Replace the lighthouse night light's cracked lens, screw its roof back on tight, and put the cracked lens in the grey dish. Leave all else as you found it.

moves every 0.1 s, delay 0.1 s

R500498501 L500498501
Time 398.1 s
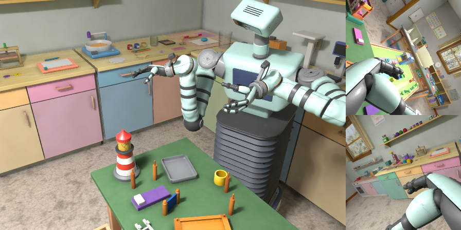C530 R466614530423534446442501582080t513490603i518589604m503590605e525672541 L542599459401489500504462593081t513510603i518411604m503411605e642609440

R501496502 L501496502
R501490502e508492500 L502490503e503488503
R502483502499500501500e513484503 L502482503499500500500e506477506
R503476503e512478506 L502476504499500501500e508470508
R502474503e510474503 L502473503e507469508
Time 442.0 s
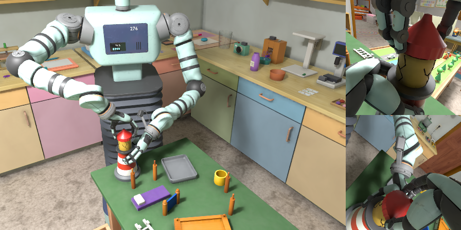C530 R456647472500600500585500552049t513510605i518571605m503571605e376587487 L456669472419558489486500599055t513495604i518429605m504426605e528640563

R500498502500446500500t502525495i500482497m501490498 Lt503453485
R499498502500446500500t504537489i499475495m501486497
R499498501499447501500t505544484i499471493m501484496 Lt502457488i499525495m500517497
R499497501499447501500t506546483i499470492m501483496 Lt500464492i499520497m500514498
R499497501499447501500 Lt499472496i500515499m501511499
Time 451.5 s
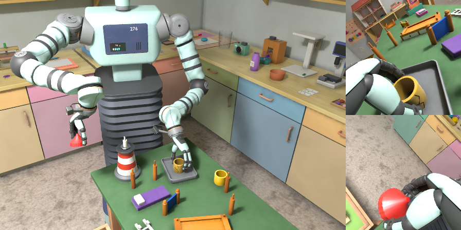C530 R422640453509595469430528566047t515509605i517571606m503567605e374585487 L508684476488596473428511569048t513493605i518433605m503432606e532642571

L501475500t500512500i500486500m500486500
L507466498499496500500t500508500e499499496
L516462494498493500500e499498492
L530471488498491500500e503496489
L542483483498489500500e508493487
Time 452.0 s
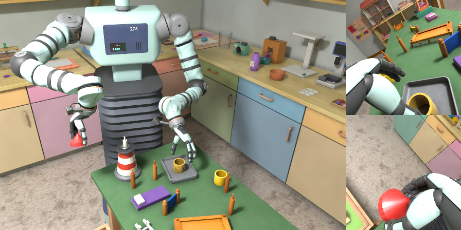C530 R422640453509595469430528566047t513509605i517570605m503568605e374585487 L511671475490595471424511563074t513505605i518418605m503418606e531642569

L548492481498488499500e511490485
L549497481498488499500e512489485
L546500482498489500500e511489485
L541502484498490500500e508490486
L531505488498492499500e505492488
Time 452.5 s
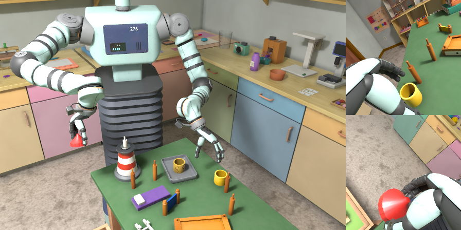C530 R422640453509595469430528566047t513509605i517570605m503568605e374585487 L538667463497594467411513544075t513505605i518418605m503417606e537636561

L520507493498494499500e503495491
L510505497
hold
hold
hold
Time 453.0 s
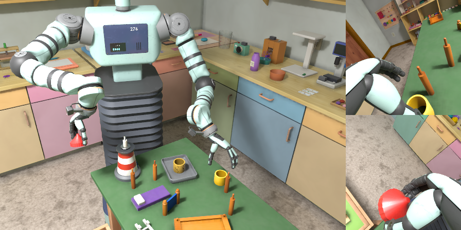C530 R422640453509595469430528566047t513509605i517570605m503568605e374585487 L546670460500594465408514537075t513505605i518418605m503417606e538635559

L500509502t500498500i500503500m500502500
L502521503t500495500i500505500m500504500
L501525503m500504500
L501524502500499500500t500496500i500505500m500504500
L500520502t500496500i500505500m500504500
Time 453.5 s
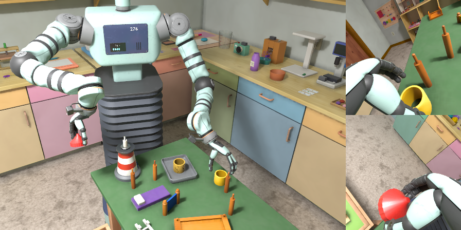C530 R422640453509595469430528566047t513509605i517570605m503568605e374585487 L547680461501594465408514537065t513500605i518423605m503422606e537635559

L499515501t500496500i500505500m500505500
L500507501t500496500i500505500m500505500
Lt500496500i500505500m500505500
Lt500496500i500505500m500505500
Lt500496500i500505500m500505500
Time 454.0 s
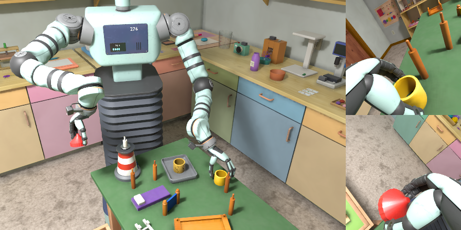C530 R422640453509595469430528566047t513509605i517570605m503568605e374585487 L547685461501594465408514536051t513494605i518431605m503429606e536636559

Lt500496500i500505500m500505500
Lt500496500i500505500m500506500
Lt500501500i499500500m500506500
Li500499500m500506500
Lt500497500i500502500m500501500
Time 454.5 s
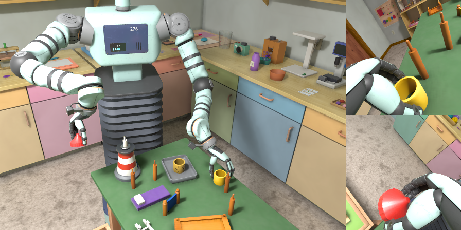C530 R422640453509595469430528566047t513509605i517570605m503568605e374585487 L547685461501594465408514536045t513493605i518434606m503436606e536636559

Lt500489499i500507499m500501499
L499497501500501500500t501482498i500511498m500503498
L499487501500503500500t501482498i499511498m500505498e507496501
L500474501500505500500t501482498i499512498m500507499e512495503
L500463501500507500500e515494504
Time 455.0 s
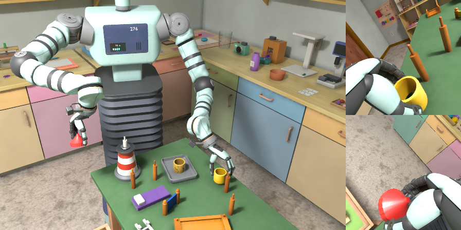C530 R422640453509595469430528566047t513509605i517570605m503568605e374585487 L547679461499594465410514540042t513491605i518436605m503437605e539635560

L500454501500509500500e517493504
L498449501500510500500m501506498e516491502
L493448502500511500500e514490500
L483450503500511500500e509492497
L473455504500511500500e502496494
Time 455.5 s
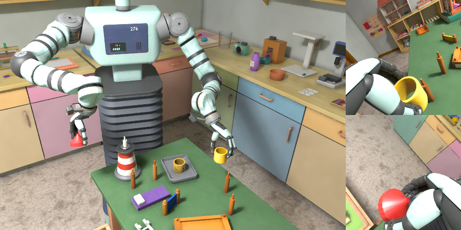C530 R422640453509595469430528566047t513509605i517570605m503568605e374585487 L544656461493594466418515555042t513491605i518436605m503437605e546631562

L463464505500511500500e495500492
Rt502523496 L456471506500511500500e489502490
L452477506500511500500e486504489
L450482507500511501500e483504488
L449487508500510501500e481505489
